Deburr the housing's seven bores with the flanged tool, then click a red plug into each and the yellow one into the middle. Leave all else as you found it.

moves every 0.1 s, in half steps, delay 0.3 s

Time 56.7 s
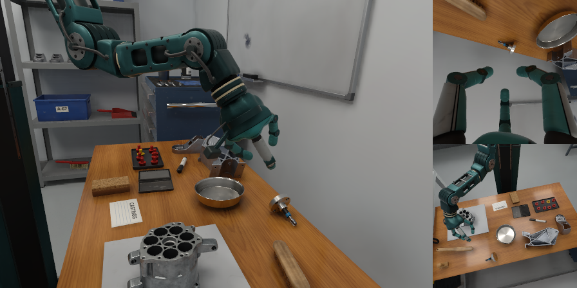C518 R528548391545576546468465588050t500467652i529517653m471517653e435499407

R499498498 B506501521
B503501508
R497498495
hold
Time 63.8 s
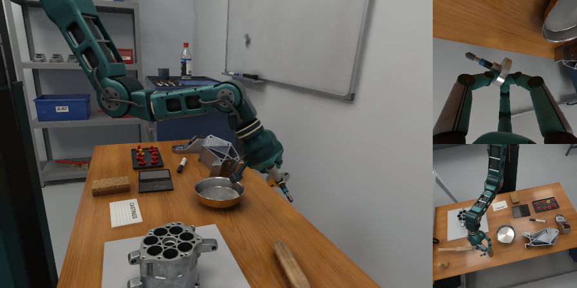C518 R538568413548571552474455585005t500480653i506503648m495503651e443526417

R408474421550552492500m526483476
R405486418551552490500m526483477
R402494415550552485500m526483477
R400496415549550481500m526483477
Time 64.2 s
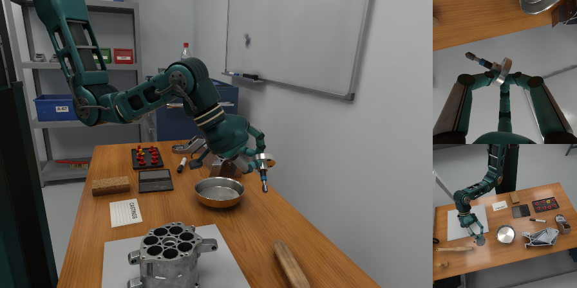C518 R522553399568553551500430572005t500480653i506503648m495503651e429531414

R400496415548548479500m526483477
R402494415546548478500m526483477
R409492419542544477500m526483477
R419488428535536479500m525483477
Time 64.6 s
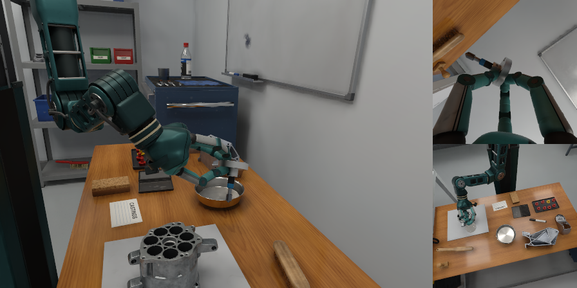C518 R502551381589529536513409539005t500480653i506503648m495503651e414535417

R440486447525524484500t500530482m525483477
R462488466516516488500m525483477
R484492485m525482477
Rm525482477
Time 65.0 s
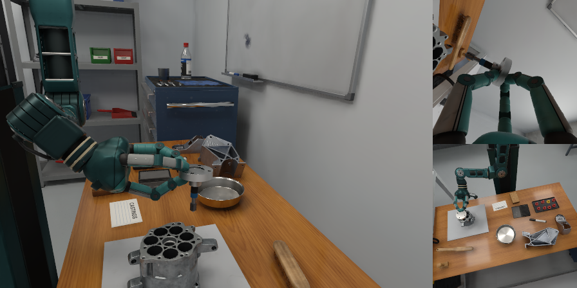C518 R483548364599506512505400507005t500480653i505503648m495503651e407536421

R500500500500500500500m525482477
R500500500m525482478
Rm525482478
R494504498m524482478
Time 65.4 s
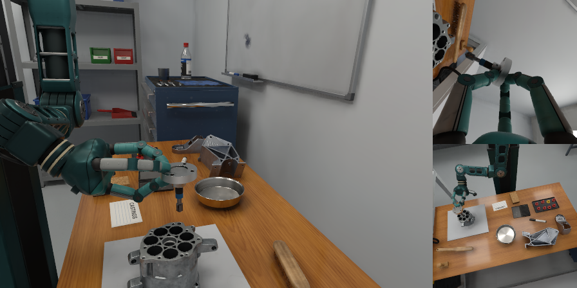C518 R478546359600500505500400500005t500480653i505503648m495503651e406536420

R485510496m524482478
R472520490t501530482m524482478
R463526485t501530482m524482478
R459530484t501530482m524482478
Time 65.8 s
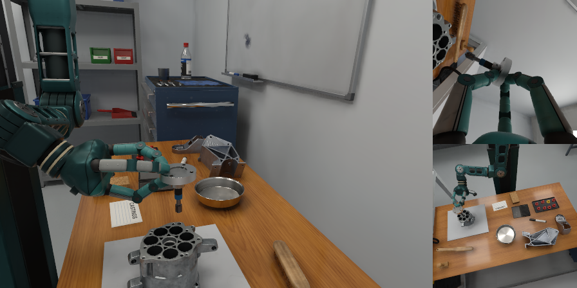C518 R478547359600500505500400500005t500480653i505503648m495503651e406536420

R459530484t501530482m524482479
R468524489t501530482m524482479
R479514492t501530482m523482479
R490506497t501530482m523482479
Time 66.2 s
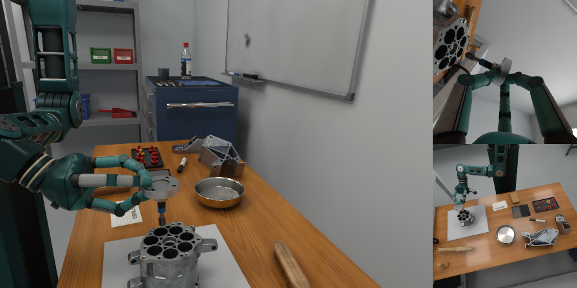C518 R470553356600500505500400500005t500480653i505503648m495503651e406536419

Rt501530482m523482479
Rt501530482m523481479
Rt501530482m523481479
R500502500m523481479
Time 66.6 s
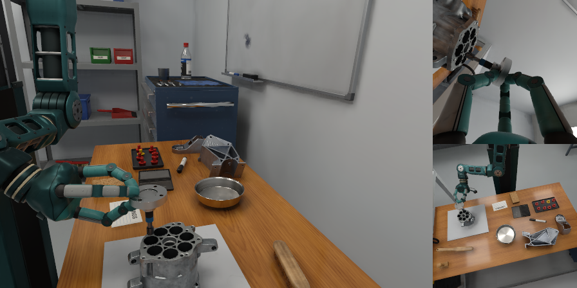C518 R466556354600500505500400500005t500480653i505503648m495503651e405535417

R495512496t501530481m523481479
R490522493498500499500t501530481m523481479
R482522491t501530481m522481479
R481514494t501530481m522481479
R486506506t501530482m529483473
R494504521t501531482i478488483
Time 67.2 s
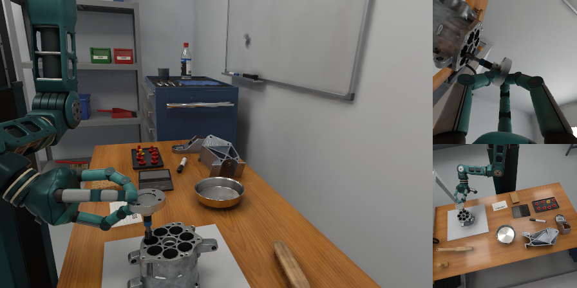C518 R465558354600500505500400500005t500480652i505503648m495503651e405535417

R504500528t500529484i478487482
R513500527
R521498521
R525498514
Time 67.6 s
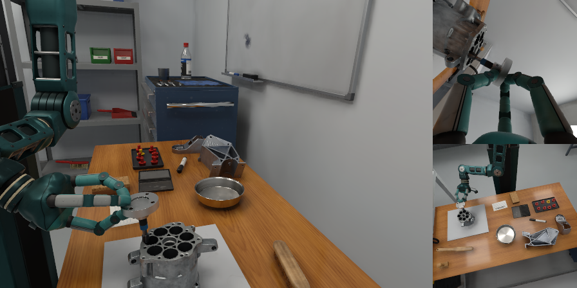C518 R462560355600499505499400501005t500479652i505503647m495503651e405535418

R527498501
R527500493
R523500484
R517502478
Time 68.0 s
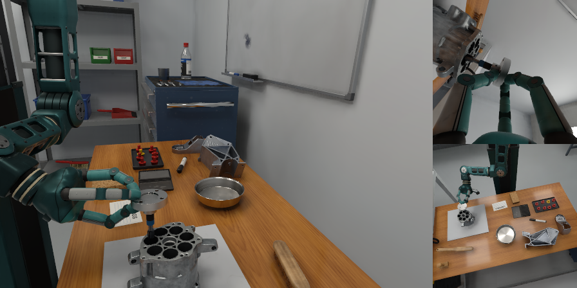C518 R466559358600500505500400501005t500479652i505503647m495503651e405536422

R508502473
R500504471
R489504474
R481506478
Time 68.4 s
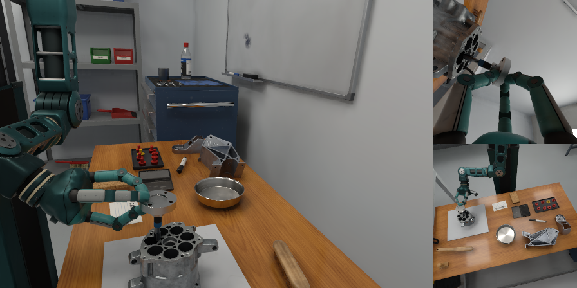C518 R470558356600500505500400501005t500480652i505503648m495503651e406536418

R475506486
R472506496
R473504507m528484474
R478504517
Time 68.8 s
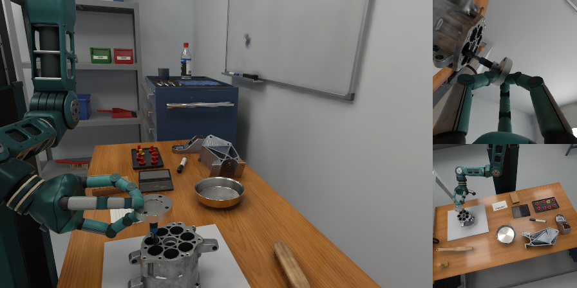C518 R468559351600500506500400500005t500479652i505503648m495503651e406535413

R485502523
R493500523t500530483
R496498505
R500498485500500500500
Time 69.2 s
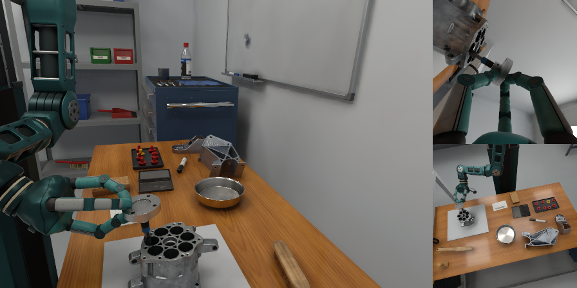C518 R463560352600500505499400500005t500479653i505503647m495503651e405535415

R507498475
R515496475
R522494483
R525494493
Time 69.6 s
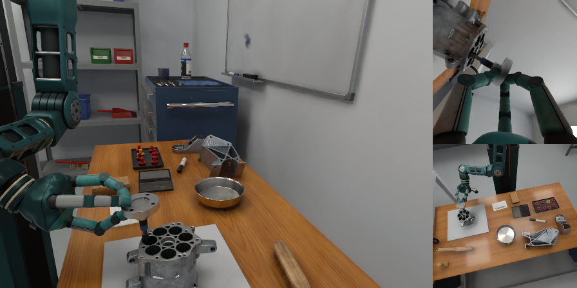C518 R463560354600499505499400501005t500479653i505503647m496503651e405535416

R526496503
R526496512
R519500520
R513502527t500529484
